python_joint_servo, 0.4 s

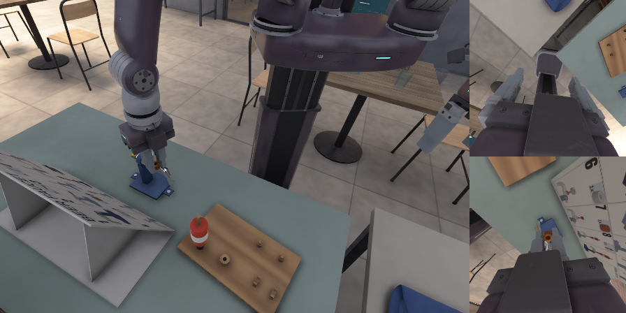R joints 54 38 39 85 1 17 -91, 279 -493 162, 0 1 -100, 58 -81 -1, 18. L joints -17 26 14 111 0 29 17, 406 83 309, 0 0 -100, 0 -100 0, 94. Torso joints 938. Base. Camera 689 -393 583, -70 15 -70, 14 99 7
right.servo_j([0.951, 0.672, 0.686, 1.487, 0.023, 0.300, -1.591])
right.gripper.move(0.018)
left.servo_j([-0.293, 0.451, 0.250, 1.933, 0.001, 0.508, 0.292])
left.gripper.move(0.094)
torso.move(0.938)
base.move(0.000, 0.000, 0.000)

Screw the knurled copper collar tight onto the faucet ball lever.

right.servo_j([1.024, 0.634, 0.662, 1.490, 0.016, 0.362, -2.380])
right.gripper.move(0.000)
